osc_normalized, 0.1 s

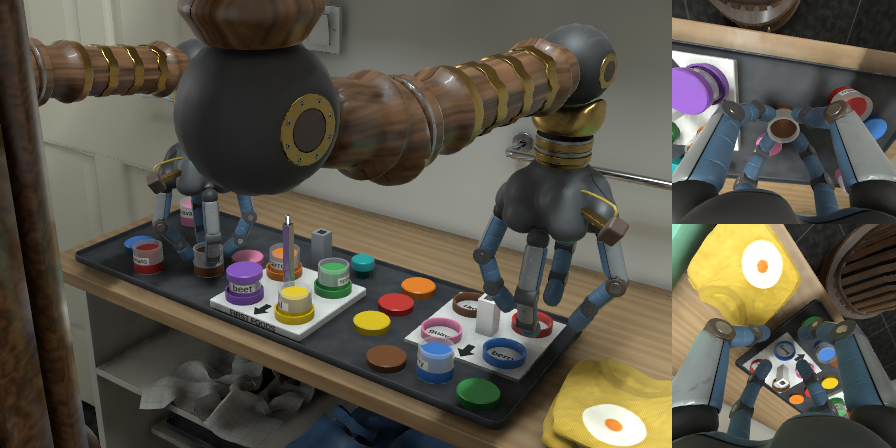R 476 -343 123, 1 0 -100, 0 100 0, 62, tips 0 -41 179, 41 0 179, 0 41 179, -41 0 179. L 522 193 49, -1 0 -100, -74 67 0, 39, tips 0 28 178, 29 0 178, 0 -30 178, -29 0 178. Base. Camera -342 -539 571, 80 46 -39, 50 -86 1

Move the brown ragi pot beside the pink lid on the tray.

[0.000, 0.000, 0.000, 0.000, 0.000, 0.000, 0.37, 0.000, 0.000, 0.000, 0.000, 0.000, 0.000, 0.000, 0.000, 0.000, 0.000, 0.000, 0.000, 0.000, 0.003, -0.009, 0.000, 0.000, 0.000, 0.75, 0.000, 0.000, 0.000, 0.000, 0.000, 0.000, 0.000, 0.000, 0.000, 0.000, 0.000, 0.000, 0.000, 0.000, 0.000]
